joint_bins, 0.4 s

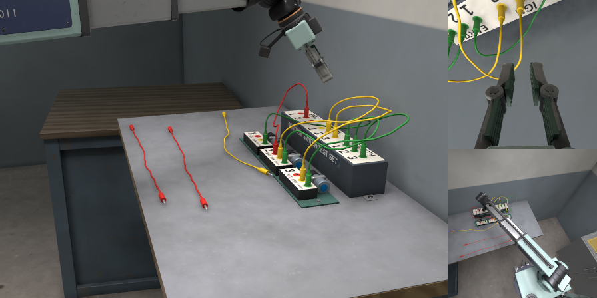R joints -24 91 162 161 -26 -68 53, 884 264 220, 51 -22 -83, 42 91 2, 19. Torso joints 703. Base. Camera 343 -805 478, 25 90 -35, 96 -27 0

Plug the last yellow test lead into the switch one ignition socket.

137 142 120 120 193 90 21 50 128 128 128 128
